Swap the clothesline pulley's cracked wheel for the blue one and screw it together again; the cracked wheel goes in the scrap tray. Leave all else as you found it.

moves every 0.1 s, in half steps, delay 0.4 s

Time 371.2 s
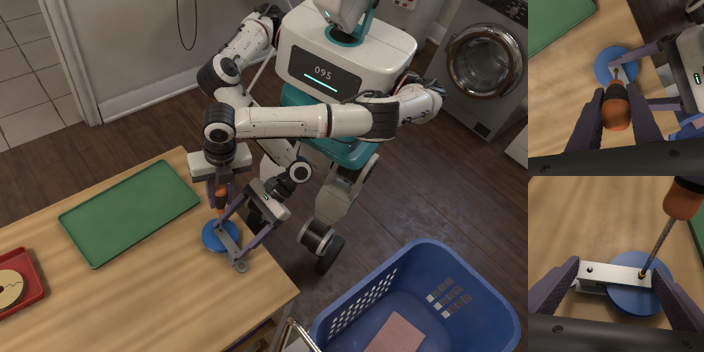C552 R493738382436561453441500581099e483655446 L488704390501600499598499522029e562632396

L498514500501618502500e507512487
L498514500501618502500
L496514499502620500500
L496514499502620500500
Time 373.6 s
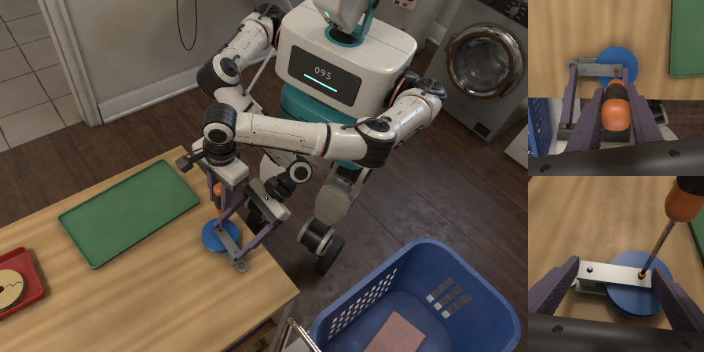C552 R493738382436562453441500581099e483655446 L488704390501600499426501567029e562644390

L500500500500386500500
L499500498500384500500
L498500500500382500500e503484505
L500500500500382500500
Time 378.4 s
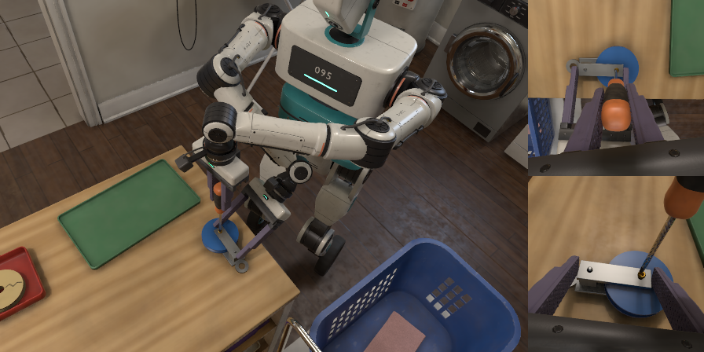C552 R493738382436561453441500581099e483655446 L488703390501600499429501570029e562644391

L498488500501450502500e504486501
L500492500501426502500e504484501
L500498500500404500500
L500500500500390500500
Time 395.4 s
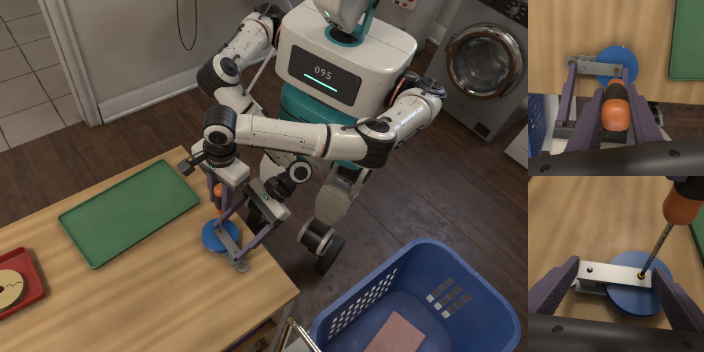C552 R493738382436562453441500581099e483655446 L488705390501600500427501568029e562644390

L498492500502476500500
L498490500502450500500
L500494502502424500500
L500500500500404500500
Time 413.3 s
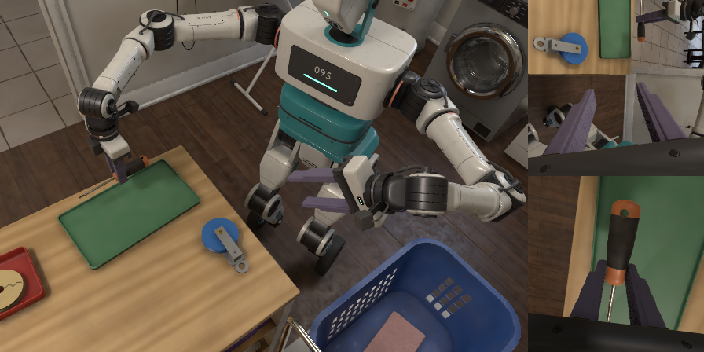C552 R418727421500600500566500425026e439659493 L529665375438565545448424538056e630658372

R500534500500500500500
R500520500
R500510500
R502506500
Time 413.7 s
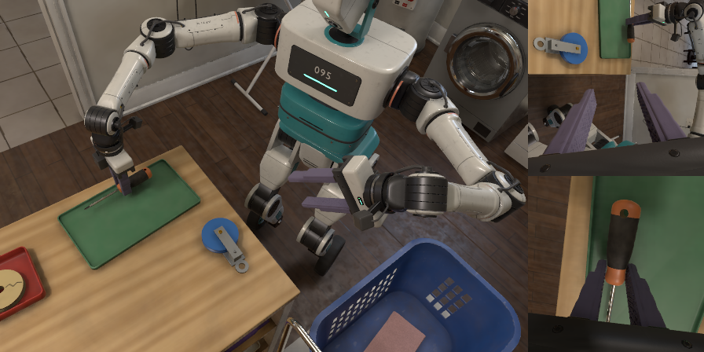C552 R418741421500600500566500425026e440664492 L529665375438565545448424538056e630658372

hold
hold
R500500500500500500518
hold
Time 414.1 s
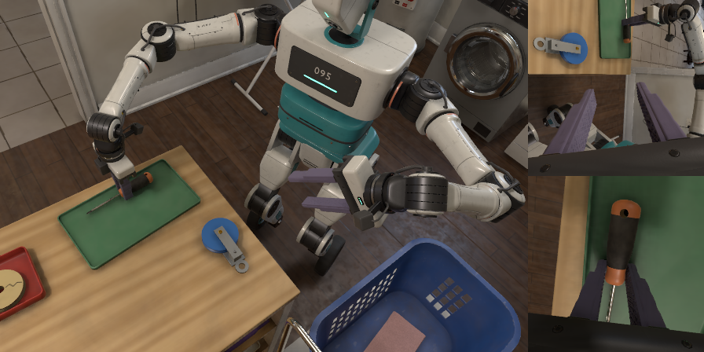C552 R418745421500600500566500425026e440666492 L529665375438565545448424538056e630659372

hold
hold
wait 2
R500498500
R498490500
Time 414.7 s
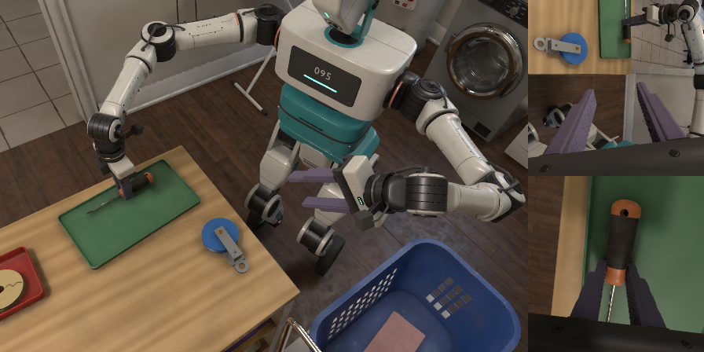C552 R418745421500600500566500425036e440666492 L529665375438565545448424538056e630659372

R500476500
R500456500
R503440503500500500540
R516424508500504500540
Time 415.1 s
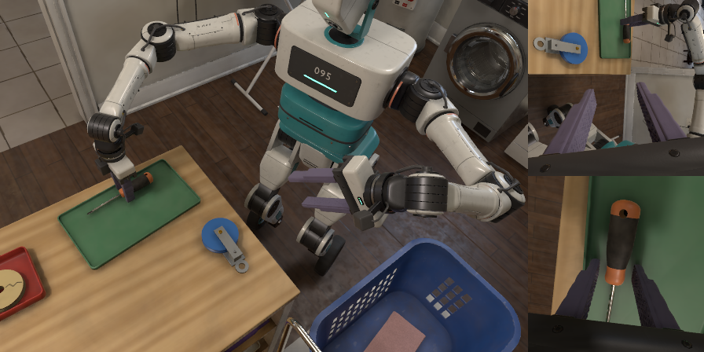C552 R418745421500600500566500425044e440666492 L529665375438565545448424538056e630659372

R531416514500510500540
R541412519500514500540
R544418522502514499540
R535440517502510499520
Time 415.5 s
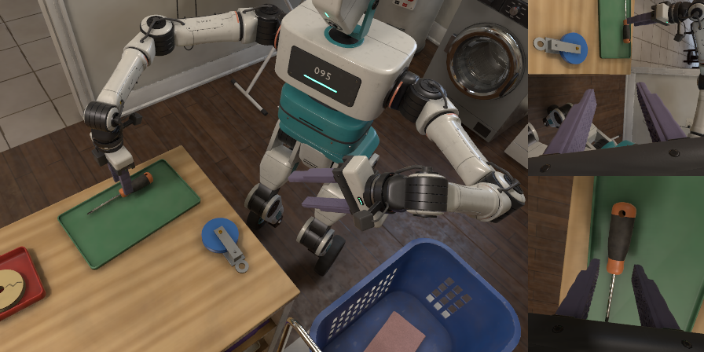C552 R419734421500600500566500425044e439662493 L529665375438565545448424538056e630659372

R522464510500506498500
R509484504
hold
R502500500502500500500
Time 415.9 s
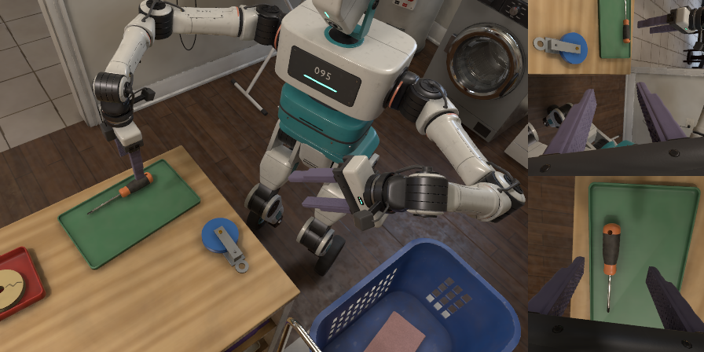C552 R428716425500600500558500419092e438655499 L529665375438565545448424538056e630659372

hold
R500502500500500500500
hold
hold
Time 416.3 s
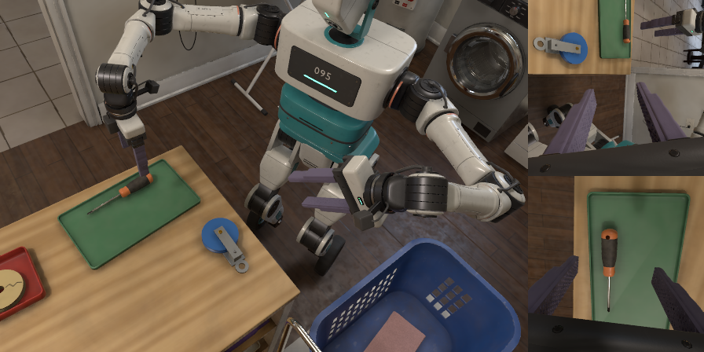C552 R429713426500600500557500418100e438653501 L529665375438565545448424538056e630659372

hold
hold
hold
hold
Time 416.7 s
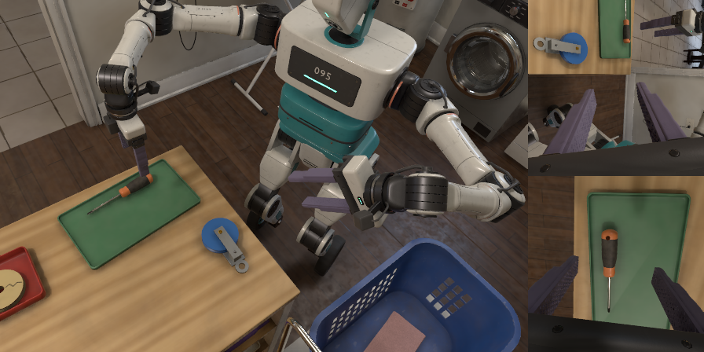C552 R430713426500600500557500418100e438653500 L529665375438565545448424538056e630659372

hold
hold
hold
hold
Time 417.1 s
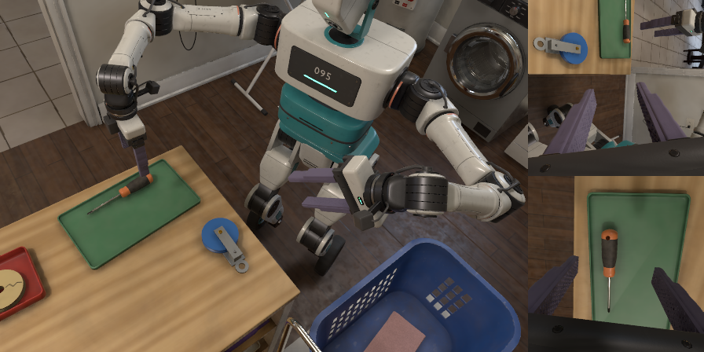C552 R430713426500600500557500418100e438653500 L529665375438565545448424538056e630659372

hold
hold
hold
hold
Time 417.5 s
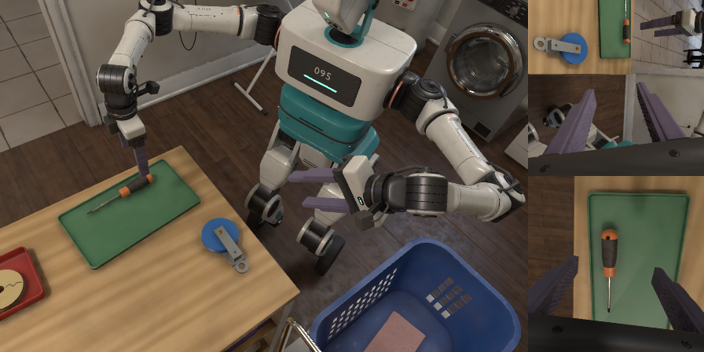C552 R430713426500600500557500418100e438653500 L529665375438565545448424538056e630659372

done
